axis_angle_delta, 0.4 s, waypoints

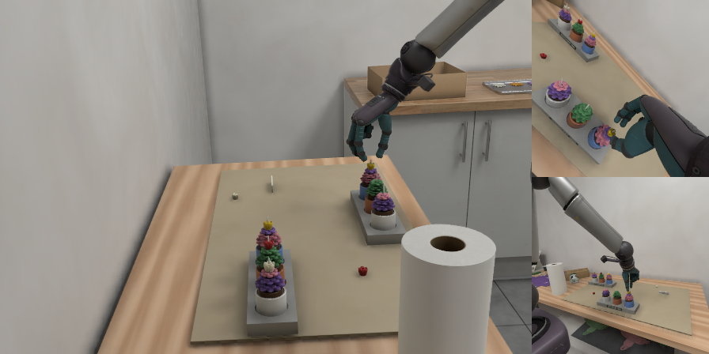R 486 -117 139, 0 0 -100, 96 27 0, 24, tips 15 27 125, 23 66 126, 6 66 125, -10 40 66, -22 40 59. Base. Camera 623 1150 575, 8 -93 -36, -100 -6 -5

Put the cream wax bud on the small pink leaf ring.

position: 7.0 -1.2 2.1; rotation: 0.00 0.01 -1.00 5.8; gripper: 2.4; thumb: 0.0 0.0 0.0; index: 0.0 0.0 0.0; middle: 0.0 0.0 0.0; little: 0.0 0.0 0.0
base: 0.0 0.0 0.0
